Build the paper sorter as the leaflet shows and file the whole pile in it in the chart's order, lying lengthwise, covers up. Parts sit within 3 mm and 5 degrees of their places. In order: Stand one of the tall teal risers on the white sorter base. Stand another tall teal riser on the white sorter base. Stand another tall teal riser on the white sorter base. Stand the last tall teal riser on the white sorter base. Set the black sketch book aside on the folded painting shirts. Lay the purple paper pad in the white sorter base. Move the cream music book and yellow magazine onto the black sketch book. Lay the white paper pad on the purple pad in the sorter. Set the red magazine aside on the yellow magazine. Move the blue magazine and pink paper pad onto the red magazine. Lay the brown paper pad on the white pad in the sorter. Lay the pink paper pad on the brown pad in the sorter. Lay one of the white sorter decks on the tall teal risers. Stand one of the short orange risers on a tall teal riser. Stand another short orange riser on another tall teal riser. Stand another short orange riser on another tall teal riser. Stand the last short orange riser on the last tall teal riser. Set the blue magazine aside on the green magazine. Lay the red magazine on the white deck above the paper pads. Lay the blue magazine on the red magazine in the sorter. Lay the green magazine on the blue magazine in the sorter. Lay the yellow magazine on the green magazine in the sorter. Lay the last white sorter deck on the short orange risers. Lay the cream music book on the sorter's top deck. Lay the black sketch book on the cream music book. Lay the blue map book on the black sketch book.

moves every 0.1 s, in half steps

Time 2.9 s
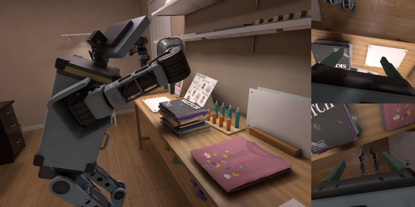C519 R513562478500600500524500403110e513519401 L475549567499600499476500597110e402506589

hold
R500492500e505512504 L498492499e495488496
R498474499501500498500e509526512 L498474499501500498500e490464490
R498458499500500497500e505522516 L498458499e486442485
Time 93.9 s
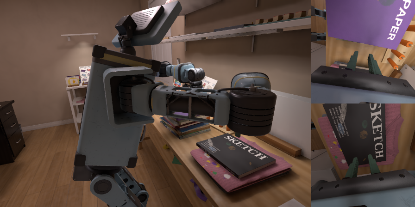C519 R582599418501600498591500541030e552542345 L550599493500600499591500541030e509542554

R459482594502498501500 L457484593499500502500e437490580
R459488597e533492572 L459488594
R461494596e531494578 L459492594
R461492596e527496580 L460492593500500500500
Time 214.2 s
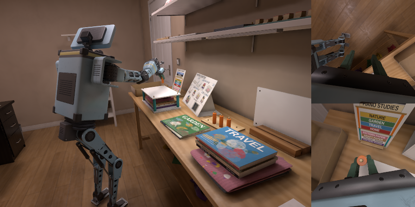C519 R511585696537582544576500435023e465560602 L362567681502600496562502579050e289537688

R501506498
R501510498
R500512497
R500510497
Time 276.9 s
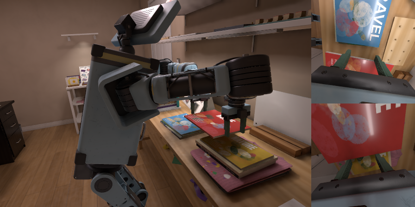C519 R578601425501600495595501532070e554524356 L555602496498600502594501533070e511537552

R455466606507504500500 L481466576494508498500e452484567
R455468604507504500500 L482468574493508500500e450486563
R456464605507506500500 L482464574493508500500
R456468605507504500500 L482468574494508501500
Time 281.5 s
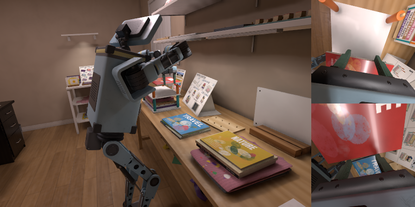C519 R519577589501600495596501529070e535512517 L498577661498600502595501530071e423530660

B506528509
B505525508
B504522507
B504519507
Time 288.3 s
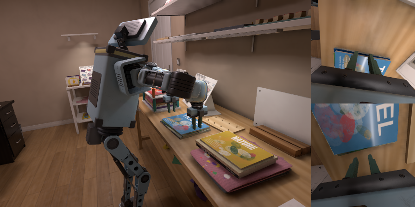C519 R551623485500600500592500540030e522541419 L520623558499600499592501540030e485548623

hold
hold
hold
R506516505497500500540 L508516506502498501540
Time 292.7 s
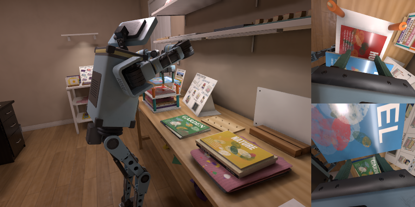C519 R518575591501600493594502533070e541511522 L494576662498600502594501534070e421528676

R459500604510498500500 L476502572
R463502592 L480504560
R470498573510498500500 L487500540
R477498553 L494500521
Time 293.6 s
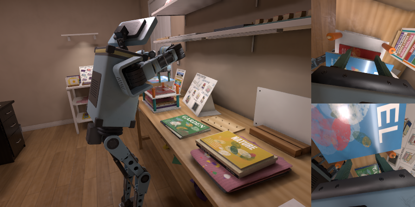C519 R511576610501600494595501532070e530515539 L487577681498600503594501534071e412531677

R491496516 L507500480
R489506512e498496503 L504510478
R487520508508500499500 L502522474494502498500
R486534509 L502536474e494506501
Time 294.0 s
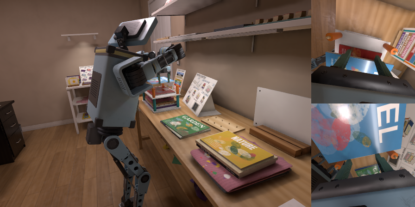C519 R510579610501600494595500532070e530516539 L486580680499600503594500533071e411532677

R490542513 L504544478
R492552514 L507556480
R494560515 L507564480
R492556517 L506558482
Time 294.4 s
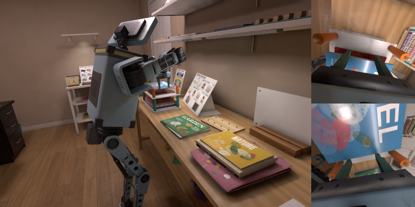C519 R510591609502600495595500532070e532522540 L486592680499600503594500534071e410535677

R494546515e498520509 L507548480
R494532515 L507536480
R494522515 L507526480
R495510514 L506514485
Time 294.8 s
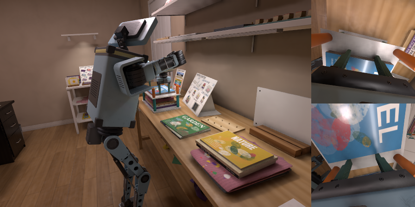C519 R510600609502600495595500532070e532526541 L486601680499600503594500534071e411538677

R496502509 L504504488
hold
hold
R500500503 L501500498
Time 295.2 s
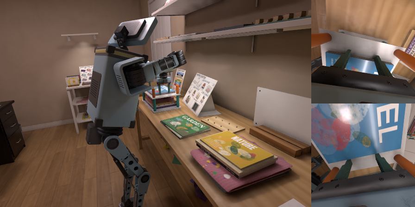C519 R510600609502600496595500533070e532526540 L486601680499600502594500534071e411539677

R502498497 L499496504
R504492491 L496492512
R506484485 L495484514
R505472484 L498470509
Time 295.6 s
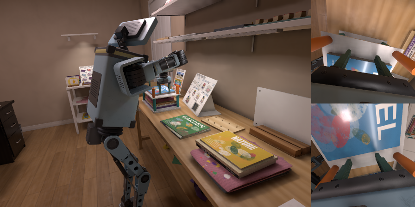C519 R510599608501600498594499533070e534525538 L485599682499600500594501533070e410538677

R512462481 L502460501500500500460
R524462468500498500500e519470464 L512462481e511480498
R540468450500496500460e530472447 L525470456499498502500
R557480435500494500500e540484430 L539480432500496500500
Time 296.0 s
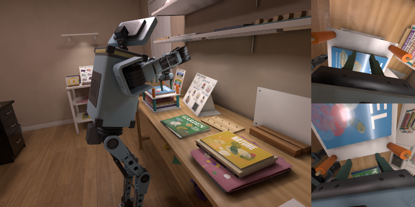C519 R516591601502600498594499534069e539519529 L488591678499600500594501534032e413535677

R567492425499494502500e543494420 L548492413500494500500
R565498417499494502500e541496413 L548498403500492500500
R559500412500492500500e535494406 L541502398500492500500
R551504409500492500500e531498403 L531506396498492499500
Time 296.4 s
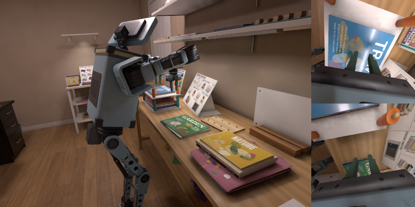C519 R529590583501600499592499539030e548518510 L498590657499600500592501539030e425533675

R544502408500492500500e525500401 L525502394498492499500
R536506402499492502500e517500400 L519504392498492499500
R535504401500492500500 L517504390498492499500
R530504400500492500500 L513506390498492499500
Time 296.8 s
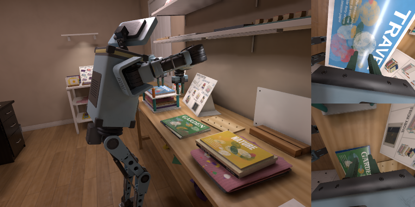C519 R538591562501600500589499545030e552518488 L503591634499600499590501545030e437533672

R524506398499492502500 L507506390498492499500
R521506398499492502500 L506508392498492499500e565496467
R521510398500490500500e482512394 L507510390497492500500e571496459
R523516400500490500500e474516395 L507514390497492500500e572502454
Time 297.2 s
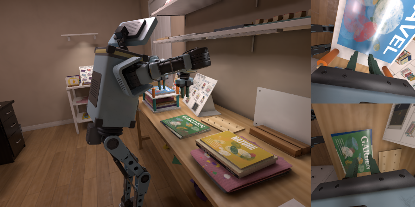C519 R543592542501600500587500550030e550521464 L505593612499600499587501549030e452533664

R525520401500492500500e469524399 L509518392498492499500e571508449
R526528402500492500500e464532405 L509526394498492499500e570514440
R528538406499492502500e461534413 L511536396497492500500e568520436
R531550416499492502500 L515548404497492500500
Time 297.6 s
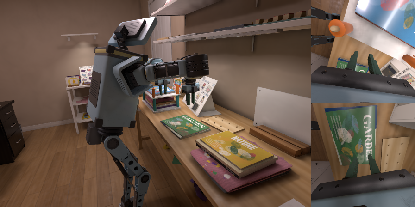C519 R549598518501600500583499556030e542528442 L507598586499600498583502555030e468536651

R532562424500494500500 L516560412498492499500
R535570434500494500500 L519568419498494499500
R536574439500494500500 L519574424498494499500
R531570446500494500500 L518572433
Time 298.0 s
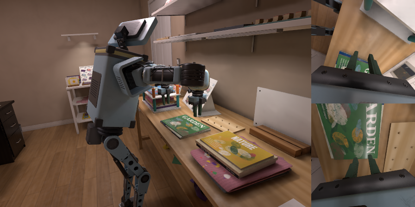C519 R557613502500600500580500560030e535536432 L511613568499600498580502560030e479546636

R528560453 L515564441498496499500
R521546466 L512548454
R514532475 L507532470
R507514488 L505514486e506502485
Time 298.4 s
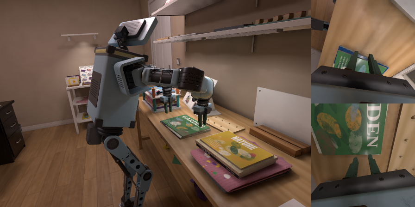C519 R562624494500600500579500562030e533539429 L514624558499600497579502561030e483553626

hold
L500500500
hold
hold
hold
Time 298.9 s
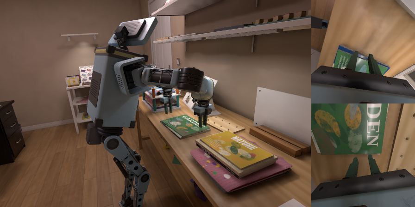C519 R562624494500600500579500562030e533539429 L514625557499600497579502561030e483553626

B502503496
B506509483
B511517466
B516523453
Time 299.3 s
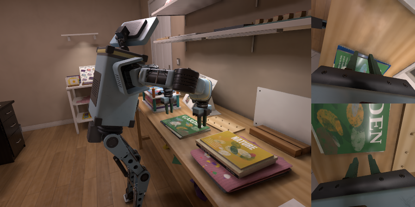C519 R559624490500600500583500556030e527539428 L516625557499600497583502556030e488553627

B518526448
B516524451
R501502498 B512518463
B507509480
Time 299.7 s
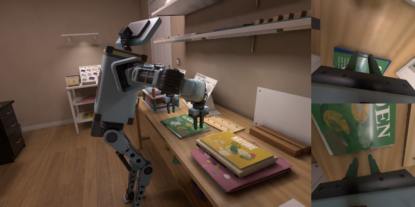C519 R554624486500600500589500545030e512539428 L519625558499600497589503545030e502553630

hold
hold
hold
hold
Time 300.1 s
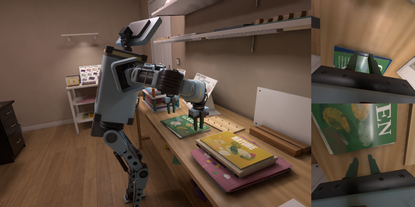C519 R553624485500600500590500545030e512539427 L519625557499600497590502544030e503553630

hold
hold
hold
R504516501498500499540 L503518500503498500540
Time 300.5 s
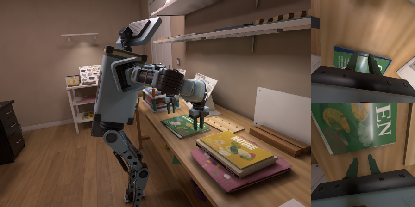C519 R553625485500600500590500544030e512539427 L519625557499600498590502544030e503553630

R508534503497498498500 L506534502504498501500
R506538502 L506538502
R502532504 L506532499
R499518504 L502520494
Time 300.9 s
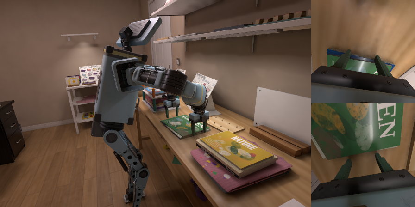C519 R554632486501600499589500545070e515541430 L520632557498600499589502545070e503557628

R496506505 L502506491
R494500511 L506500489
R492500517 L508500486
R492500517 L506500485
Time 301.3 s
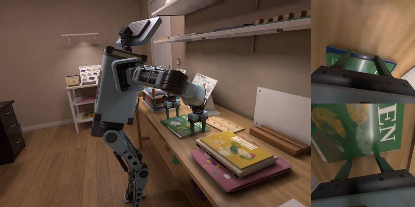C519 R553632488501600498589500545070e516541431 L521633555498600500589502545070e503558626

R492500514500500500500 L508498483500500500500
R492500517
R492502517503498502500
hold
hold
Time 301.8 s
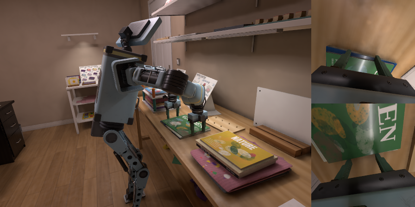C519 R553632488502600496590500544070e517541432 L521633555497600502589502546070e503558624

R492484517 L508482483
R491464518 L506462485
R489440522 L504438488
R484424525505500504500 L502422494e505454516
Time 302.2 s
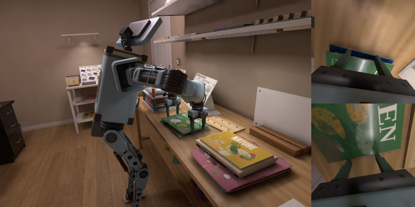C519 R554627488502600496590500544070e515539430 L521629555496600503589502545070e504554625

R480412537 L499410504494502495500e504444528
R475406546508500503500e498472499 L495402516e500444537
R470406560 L490404527492502497500e493448550
R465410569506500505500 L486408539492502497500e487450558
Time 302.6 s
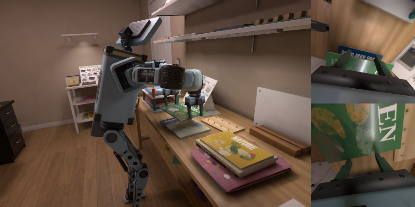C519 R550606494503600496590500543070e514534430 L519608562497600503590501544070e503542634

R461420578506502505500 L483418550494502498500e482456564
R461428586 L482424554494504498500e477460568
R460432590506500502500 L480430560e470464573
R457434593506500502500 L479434564492502497500e463468575
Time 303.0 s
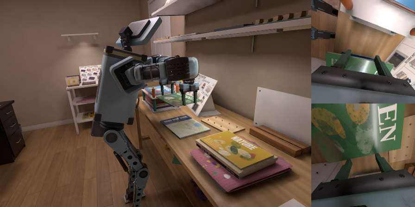C519 R544591509502600495591500541070e522526438 L514592577497600503591501542070e498533649

R457440598508500503500 L479440567492502497500e457472578
R460446600508500503500 L481442571492502497500
R459452604508500503500 L482450574494502498500
R459458607509500502500 L481456578494502498500
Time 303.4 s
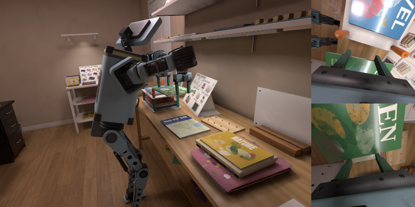C519 R537579527502600494592501539070e531517453 L508580595497600503592501540070e487528666

R460466610509500502500e533458592 L483464580
R463470612509500502500 L483470582494502498500
R463476615509500502500 L483476585
R463484615509500502500 L483484585
